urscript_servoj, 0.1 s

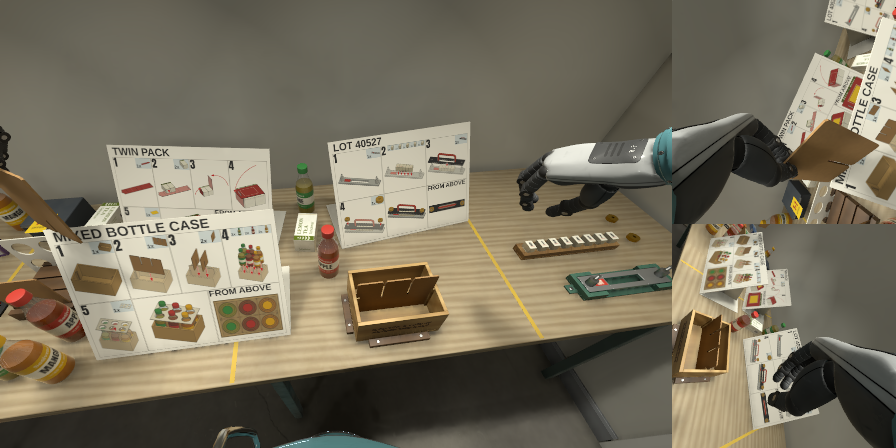R joints 74 86 -58 131 85 -58 -10, 405 -305 369, 30 -16 -94, 61 79 6, 14, tips 15 32 125, 24 61 125, 7 61 126. L joints 92 89 -68 109 78 -74 0, 434 489 415, 8 30 -95, -97 26 0, 0, tips 15 -39 125, 23 -50 126, 6 -54 125. Torso joints 434. Base. Head 0 48. Camera 111 0 649, 67 0 -74, 0 -100 0
servoj([1.2893, 1.5079, -1.0059, 2.2950, 1.4909, -1.0170, -0.1828]) # right
rq_move(217) # right
set_thumb([0.015, 0.032, 0.125]) # right
set_index([0.024, 0.061, 0.125]) # right
set_middle([0.007, 0.061, 0.126]) # right
servoj([1.6081, 1.5523, -1.1810, 1.9090, 1.3642, -1.2986, -0.0035]) # left
rq_move(255) # left
set_thumb([0.015, -0.039, 0.125]) # left
set_index([0.023, -0.050, 0.126]) # left
set_middle([0.006, -0.054, 0.125]) # left
set_torso([0.434])
set_base([0.000, 0.000, 0.0000])
set_head([-0.0006, 0.8317])

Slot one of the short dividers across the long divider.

servoj([1.2526, 1.5070, -0.9720, 2.2952, 1.4880, -1.0164, -0.1833]) # right
servoj([1.6286, 1.5024, -1.1957, 2.0196, 1.3717, -1.3065, 0.0608]) # left
rq_move(254) # left
set_thumb([0.018, -0.052, 0.120]) # left
set_index([0.024, -0.049, 0.124]) # left
set_middle([0.006, -0.050, 0.123]) # left
set_base([0.000, 0.000, 0.0001])
set_head([-0.0020, 0.8315])
